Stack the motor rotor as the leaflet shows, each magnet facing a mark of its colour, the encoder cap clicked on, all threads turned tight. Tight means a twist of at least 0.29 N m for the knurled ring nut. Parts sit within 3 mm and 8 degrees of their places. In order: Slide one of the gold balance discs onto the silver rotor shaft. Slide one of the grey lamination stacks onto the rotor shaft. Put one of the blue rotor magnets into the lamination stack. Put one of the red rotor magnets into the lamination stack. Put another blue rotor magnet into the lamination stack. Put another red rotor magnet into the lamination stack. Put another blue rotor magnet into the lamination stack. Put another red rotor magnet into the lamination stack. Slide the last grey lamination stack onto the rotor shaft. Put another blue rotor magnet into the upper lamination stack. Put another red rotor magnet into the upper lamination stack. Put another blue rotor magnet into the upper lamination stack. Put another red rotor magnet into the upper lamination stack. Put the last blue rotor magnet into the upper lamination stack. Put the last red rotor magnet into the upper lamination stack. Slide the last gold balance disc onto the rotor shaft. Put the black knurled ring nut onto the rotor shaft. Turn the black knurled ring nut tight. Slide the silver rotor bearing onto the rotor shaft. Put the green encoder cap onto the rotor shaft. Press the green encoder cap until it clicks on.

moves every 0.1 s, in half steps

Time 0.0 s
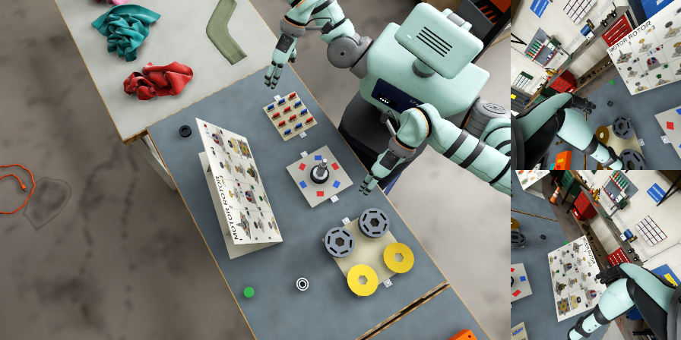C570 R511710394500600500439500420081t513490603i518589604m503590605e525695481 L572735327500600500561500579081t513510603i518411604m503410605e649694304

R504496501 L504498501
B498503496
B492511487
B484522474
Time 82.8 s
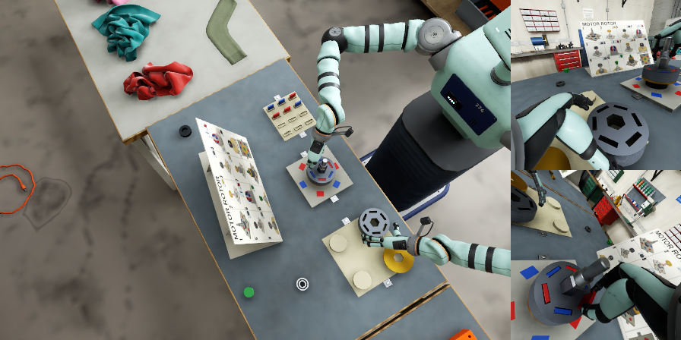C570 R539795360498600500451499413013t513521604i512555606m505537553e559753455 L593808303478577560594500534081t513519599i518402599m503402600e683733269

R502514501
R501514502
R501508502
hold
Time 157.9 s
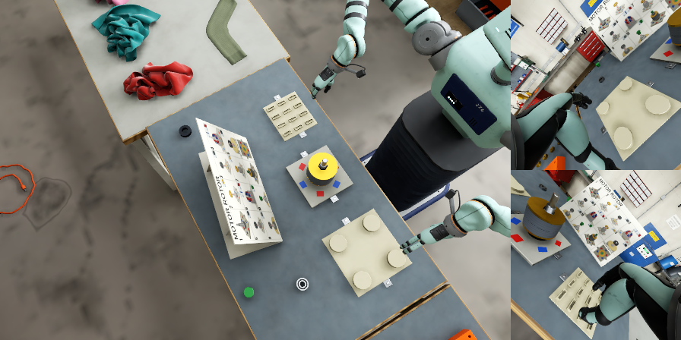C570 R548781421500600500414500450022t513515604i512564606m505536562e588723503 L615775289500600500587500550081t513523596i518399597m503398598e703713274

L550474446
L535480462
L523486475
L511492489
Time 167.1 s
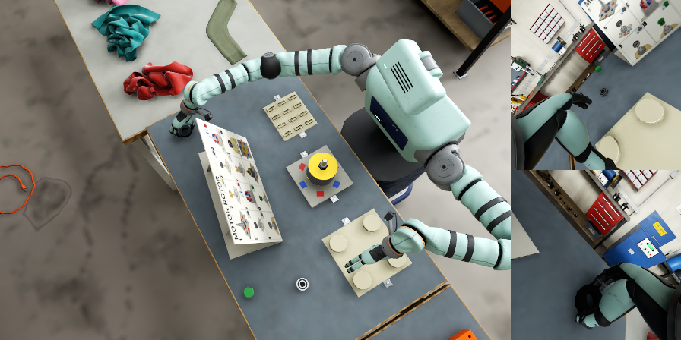C570 R420816403500600500413500451044t513509605i518565605m504566605e504778449 L574789279500600500587500550081t513523596i518399597m503398598e667736275

Rt500504500i500501500m500495500
Rt500502500i500499500m500499500
Rt500510499i500493499m500498499
Rt501518497i500488498m500495498
R504490501t501521497i499487498m500493498
R506472502500498500500t501522496i499486497m500491498
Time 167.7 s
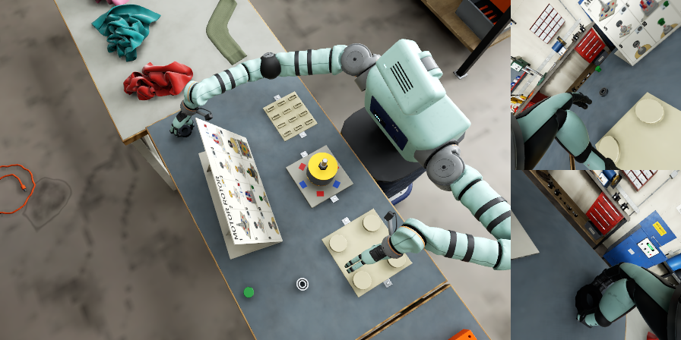C570 R420816403500600500413500451041t513511605i518564605m503564605e504778450 L573789279500600500587500550081t513523596i518399597m503398598e667736275

R522456504500494500500
R550448506500486500500
R579444507498478499500
R601440509498474499500e523486587
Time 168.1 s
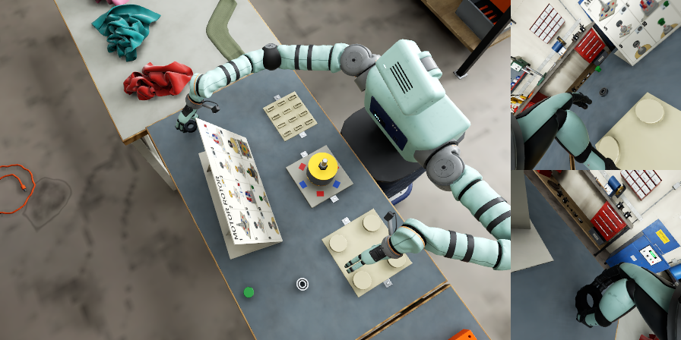C570 R429806404500600500418500442040t513511605i518563605m503564605e506777461 L573789279500600500587500550081t513523596i518399597m503398598e667736275

R611438512500470500500
R613438511501468498500
R614438509499468498500
R614438509499468498500
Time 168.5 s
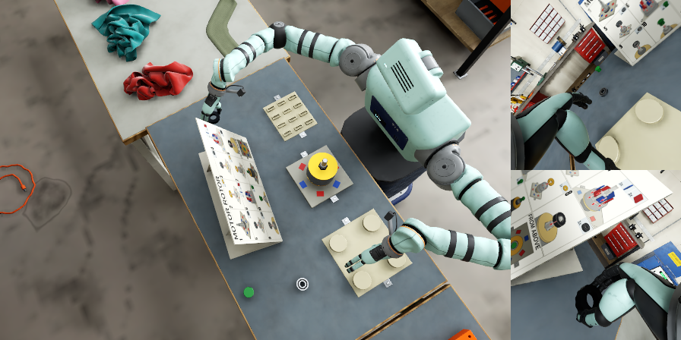C570 R454793406499600500434499425040t513511605i518563605m503564605e513770480 L574788279500600500587500550081t513523596i518399597m503398598e667736275

R613438511501468498500
R613438511501466498500
R614440507501466496500
R614442501501468496500
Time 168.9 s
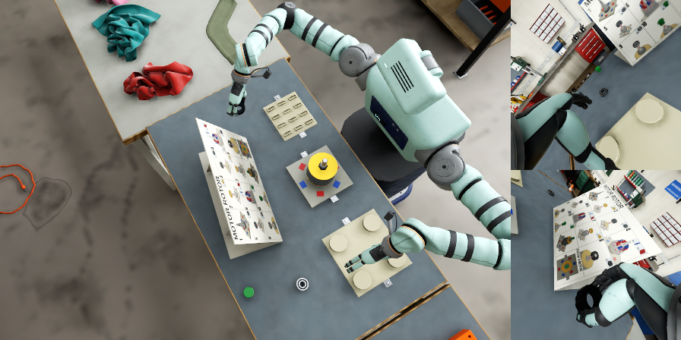C570 R478780408499600500454499411040t513511605i518563605m503564605e521759491 L574788279500600500587500550081t513523596i518399597m503398598e667736275

R613448488499466498500
R613458467499464498500
R609470445501464498500
R599482426501466498500
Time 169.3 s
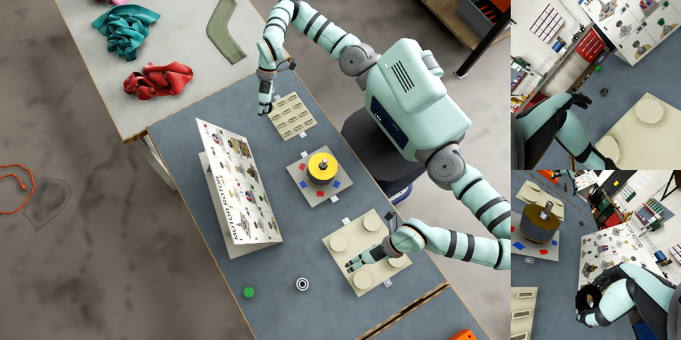C570 R502772401499600500478500402040t513511605i518563605m503564605e522754491 L574788279500600500587500550081t513523596i518399597m503398598e667736275

R592492416499468498500
R591494411499468498500e434528401
R592494409498468499500
R592494407498466499500
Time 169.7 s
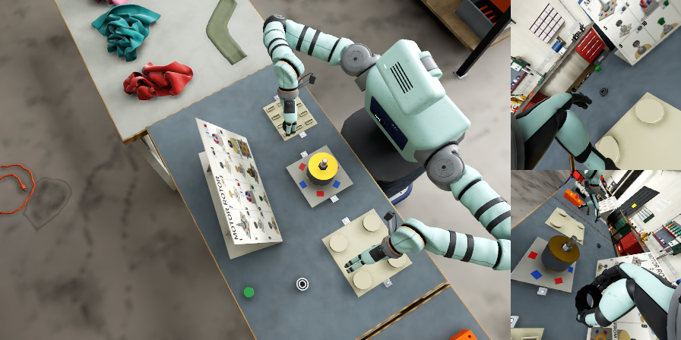C570 R522772382499600500502500400040t513511605i518563605m503564605e508758471 L573789279500600500587500550081t513523596i518399597m503398598e667736275

R590494409498468499500
R589496413498470499500
R582496421498472499500e486508380
R568496434498476499500
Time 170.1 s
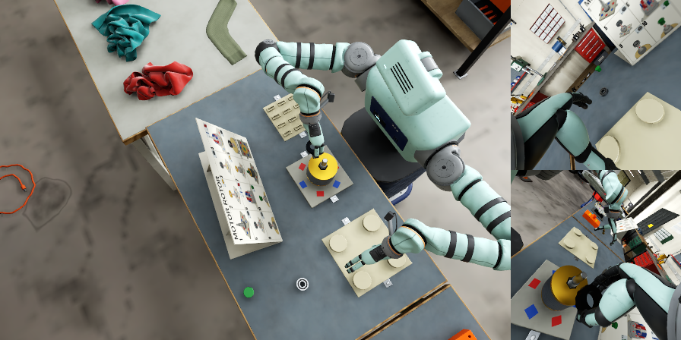C570 R541772363499600500524501403040t513511605i518563605m503564605e502758444 L574789278500600500587500550081t513523596i518399597m503398598e667736275

R551500452498482499500
R531510471498488499500
R516512488
hold
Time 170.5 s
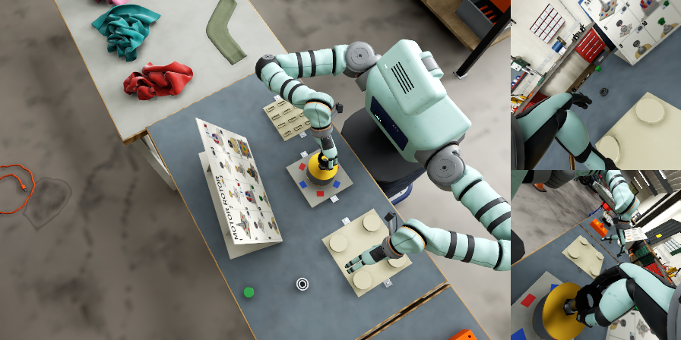C570 R548774356499600500533500406040t513511605i518563605m503564605e503759433 L574789278500600500587500550081t513523596i518399597m503398598e667736275

hold
hold
R502512501
R500526500
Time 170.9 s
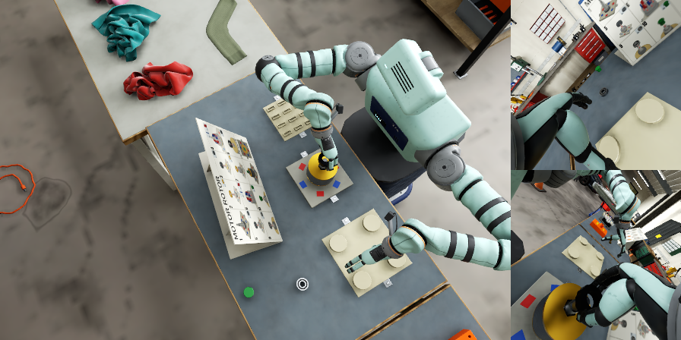C570 R548775355499600500533500406040t513511605i518563605m503564605e503761433 L574789278500600500587500550081t513523596i518399597m503398598e667736275

R500532500
R501532502
R503524505500498500500
R501514502
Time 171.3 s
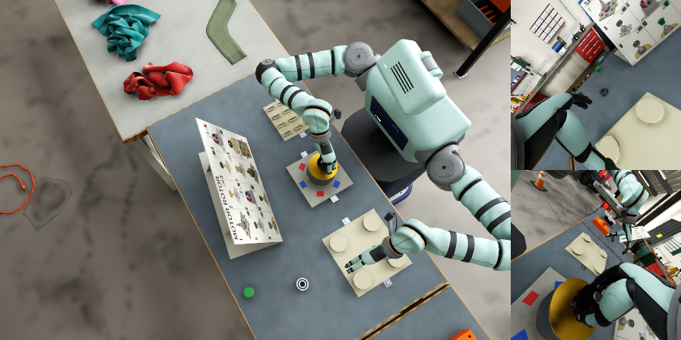C570 R548782355499600500534500406040t513511605i518563605m503564605e503766434 L574789278500600500587500550081t513523596i518399597m503398598e667736275

R501510502
R501508502
R501510502
R501512502e502520499
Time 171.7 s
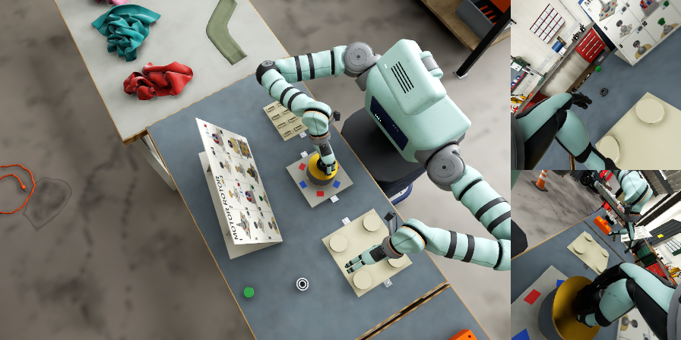C570 R548785355500600500534500406040t513511605i518563605m503564605e503769434 L574789278500600500587500550081t513523596i518399597m503398598e667736275

hold
R501500502t500517497i500490498m501494498
R501498502t500506500i500497500m500498500
Rt500499500i500501500m500501500
Rt500499500i500502500m500501500
Rt500499500i500502500m500502500
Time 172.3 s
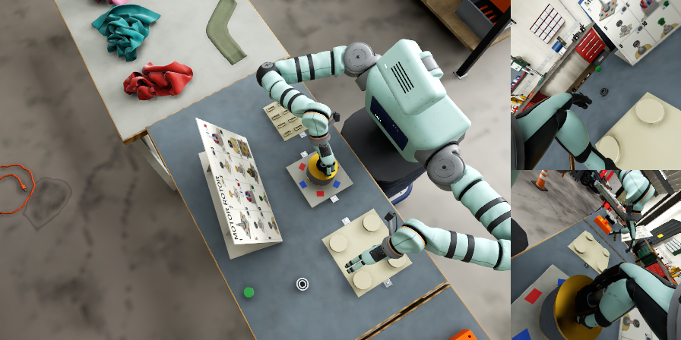C570 R548787355500600500534500406045t513508605i518565605m503565605e503770434 L574789278500600500587500550081t513523596i518399597m503398598e667736275

Rt500498500i500502500m500503500
Rt500495500i500507500m500507500
Rt500491500i500512500m500512500
Rt500493500i500511500
hold
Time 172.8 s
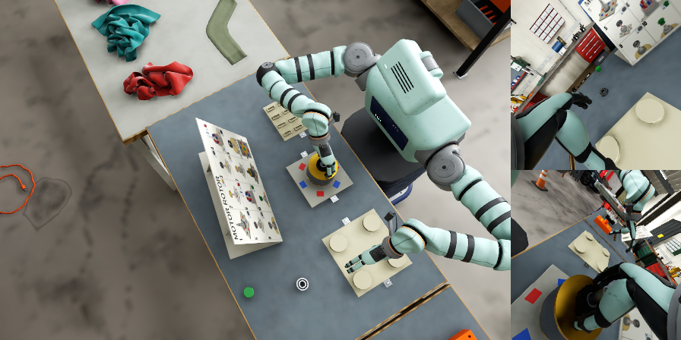C570 R548787355500600500534500406063t513501605i518576605m503576605e503770434 L574789278500600500587500550081t513523596i518399597m503398598e667736275

hold
hold
R495498517
R488498530
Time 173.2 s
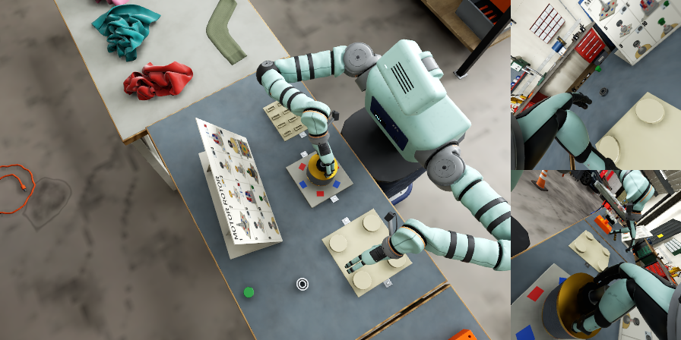C570 R547787357499600500534500406066t513499605i518578605m503578605e503770436 L574789278500600500587500550081t513523596i518399597m503398598e667736275

R471498521
R457498507501500498500
R453498514
R458498532i498494501
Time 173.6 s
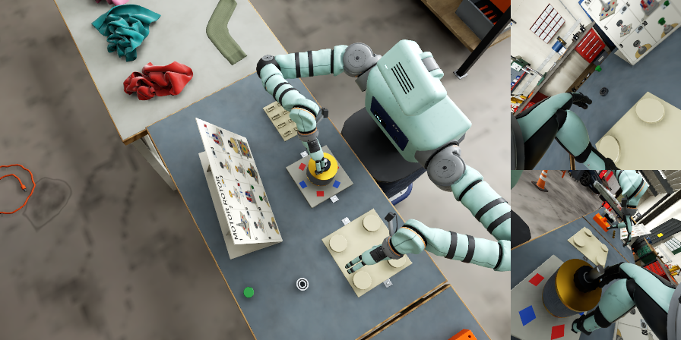C570 R539787360501600500534500406070t513499605i518585604m503579605e503772442 L574789278500600500587500550081t513523596i518399597m503398598e667736275

R478498548i499492502
R501498556i500491502e505506549
R526498549i501491501e505504535
R544498537i503494501e503498518
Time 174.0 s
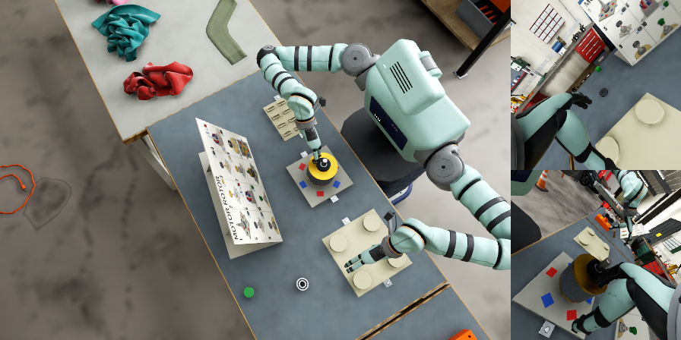C570 R540787370500600499533499406064t513499605i516574606m502578605e504772453 L573788279500600500587500550081t513523596i518399597m503398598e667736275

R554498521i502499500
R556500507i502503500
R553502488i501504499m502507500
R544502469m502510501
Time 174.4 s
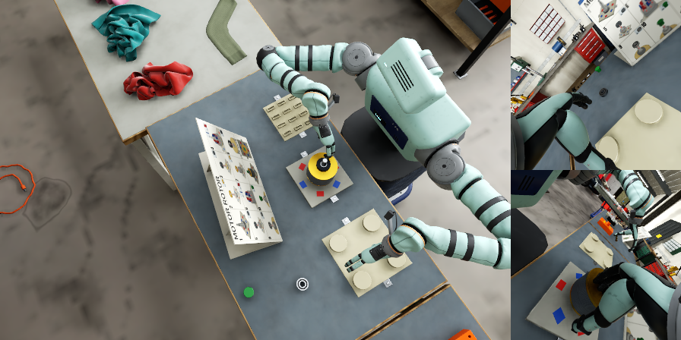C570 R550787371500600499534499406062t513499605i518577605m504570605e503769450 L574788279500600500587500550081t513523596i518399597m503398598e667736275

R524502453i500502500m502513501
R500500446m500512500
R477500454i500501500m499509499
R461498468m499504499
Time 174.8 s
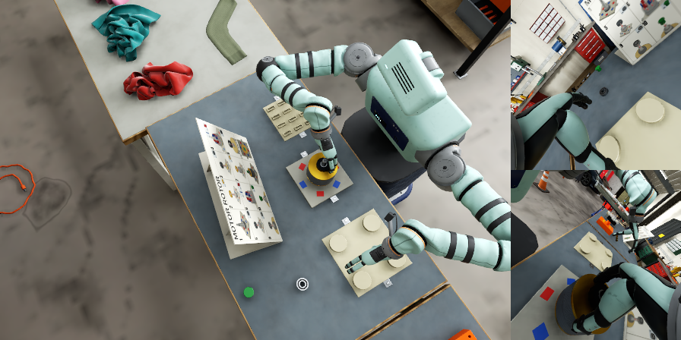C570 R549787360501600501534500406070t513499605i518578606m505584605e503770439 L574789278500600500587500550081t513523596i518399597m503398598e667736275

R452496485m498500500e502518501
R449496496m499496500
R453498514i499496501m499495501
R460498532i498493501m500495500
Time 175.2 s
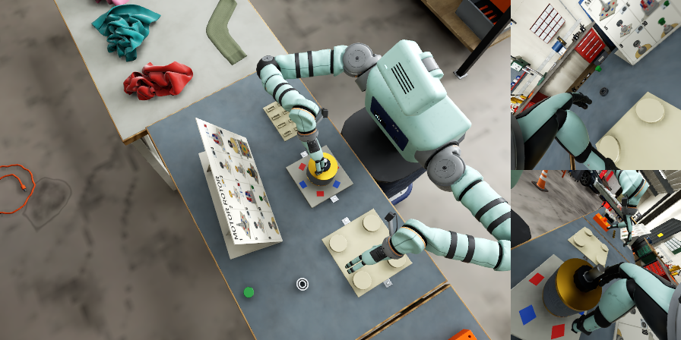C570 R538787360501600500534500406071t513499605i518585604m504581605e503772442 L574789278500600500587500550081t513523596i518399597m503398598e667736275

R478498548i499491501
R501498554i500491501
R526498549i501492501
R546498538
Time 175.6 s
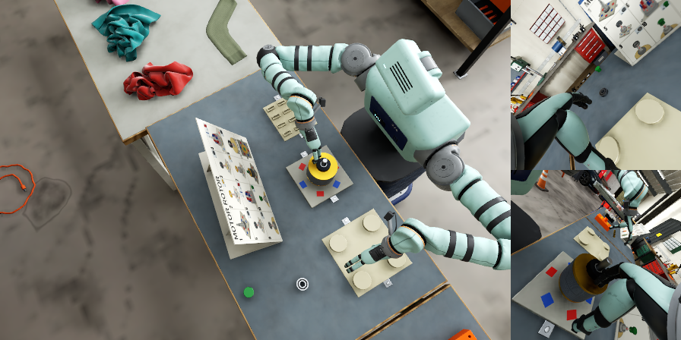C570 R539787370500600500533500406064t513499605i516574605m503578605e504771453 L573788279500600500587500550081t513523596i518399597m503398598e667736275

R554498523i502499501
R557500510i502503500
R555502488i501504500m502507501e493502457
R546502467m502510501e492504438
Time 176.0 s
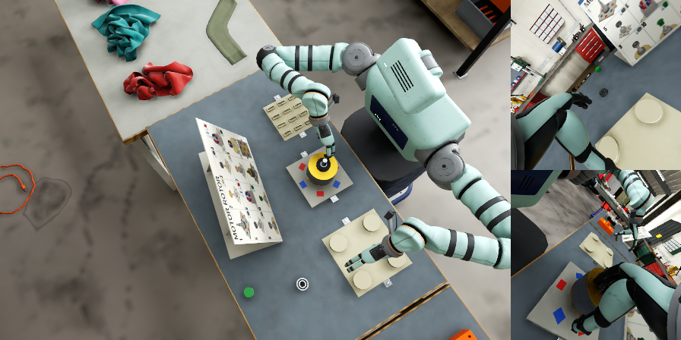C570 R550787371500600499534499406062t513499605i518577606m504571605e503770450 L574788279500600500587500550081t513523596i518399597m503398598e667736275

R524502453m501512501e495504436
R500500446m500511500e499506446
R477500456e501510467
R460498470m498504499e503512488
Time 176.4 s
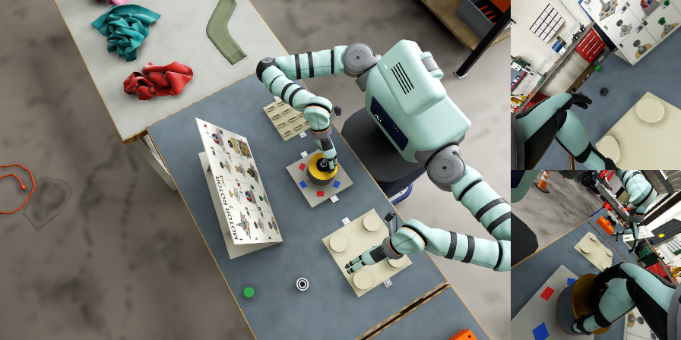C570 R549788360501600501534500406069t513499605i518578606m505584605e503770439 L574789278500600500587500550081t513523596i518399597m503398598e667736275

R452498485m498500500
R451496497m499496500
R453498514m499495500
R458498532i498494501
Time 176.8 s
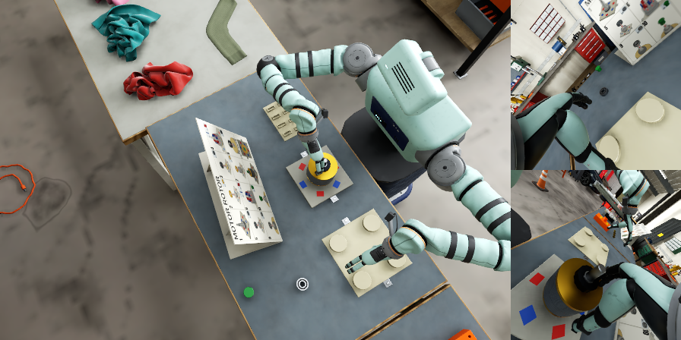C570 R539788360501600500534500406070t513499605i517584604m504580605e503772442 L574789278500600500587500550081t513523596i518399597m503398598e667736275

R478498548i499492501
R503498557i500491501m500499500
R526498549i501493500
R544496537
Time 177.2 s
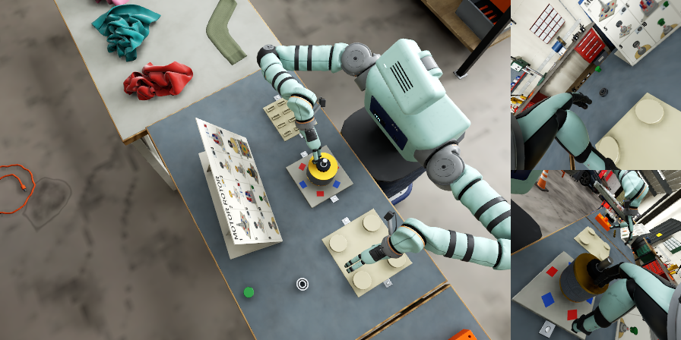C570 R539788370500600500533500406064t513499605i516574605m502579605e504772453 L573788279500600500587500550081t513523596i518399597m503398598e667735275

R554498523i502500500e500498500
R557500510i502503500e497500481
R555502488i501504500m502506500
R546502467m502509501
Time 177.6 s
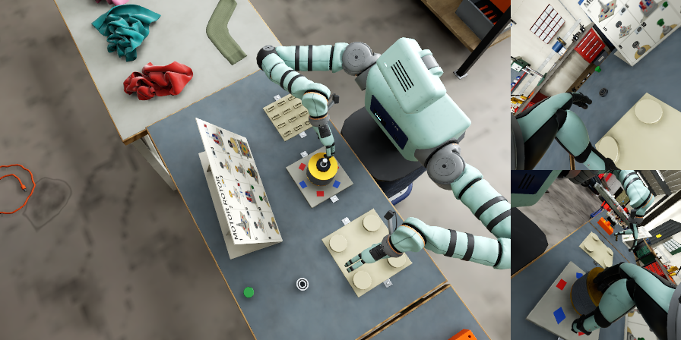C570 R550787371500600499534499406062t513499605i518577605m504571605e503770451 L574788279500600500587500550081t513523596i518399597m503398598e667736275

R525504453i500502500m501512501
R500502446m500512500
R477500454
R463498467
